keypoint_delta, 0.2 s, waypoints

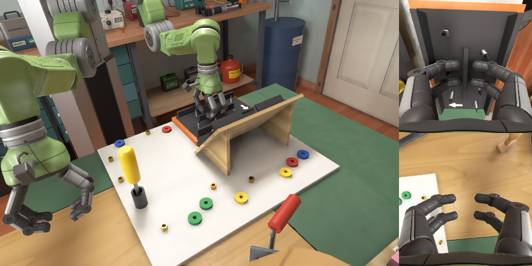R -264 380 293, 15 94 -30, -90 0 -44, 30, tips 18 -23 131, 18 23 130, -18 23 130, -18 -23 130. L 1 484 776, 0 100 0, -52 0 85, 20, tips 18 19 131, 18 -17 131, -18 -17 131, -18 18 131. Base. Camera 529, -4 59 81, 100 7 0

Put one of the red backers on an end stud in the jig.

R500500500504500502496500498t500500500i500500500m500500500r500500500 L499475499488501519512500479t500511502i500487500m500487500r500511500 B500500500
